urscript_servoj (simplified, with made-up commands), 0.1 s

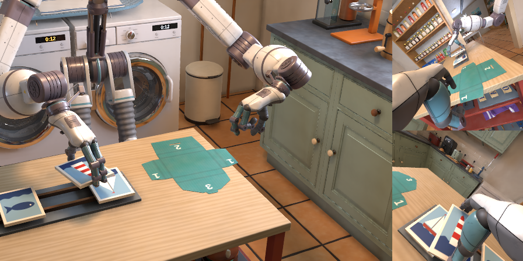R joints 34 32 -15 112 33 -73 10, 692 -230 91, 9 5 -99, 95 29 10, 119, tips 22 -25 145, 30 138 148, 6 138 150. L joints 35 41 -10 94 91 -80 -63, 637 298 80, 6 -26 -96, -24 93 -27, 35, tips 23 -20 140, 23 -96 141, 8 -54 93. Torso joints 522. Base. Camera 2026 -499 937, -80 36 -47, 39 92 4
right: servoj([0.5879, 0.5662, -0.2703, 1.9521, 0.5794, -1.2781, 0.1762])
right: rq_move(0)
right: set_thumb([0.022, -0.025, 0.145])
right: set_index([0.030, 0.138, 0.148])
right: set_middle([0.006, 0.138, 0.150])
left: servoj([0.6029, 0.7242, -0.1715, 1.6431, 1.5947, -1.3971, -1.1015])
left: rq_move(180)
left: set_thumb([0.023, -0.020, 0.140])
left: set_index([0.023, -0.096, 0.141])
left: set_middle([0.008, -0.054, 0.093])
set_torso([0.522])
set_base([0.000, 0.000, 0.0000])

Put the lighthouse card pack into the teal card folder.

right: servoj([0.5896, 0.5652, -0.3060, 1.9714, 0.6849, -1.2040, 0.0576])
right: set_thumb([0.021, -0.021, 0.146])
right: set_index([0.030, 0.130, 0.151])
right: set_middle([0.006, 0.133, 0.151])
left: rq_move(181)
